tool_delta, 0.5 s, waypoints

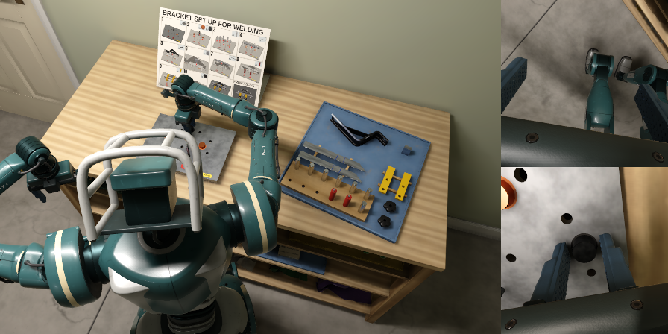R -204 1157 916, -1 100 0, 28 0 96, 32. L -532 1044 581, 0 100 0, 96 0 29, 110. Base. Camera 1200, 1 84 54, 100 -1 0

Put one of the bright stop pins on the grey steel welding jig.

R498500460
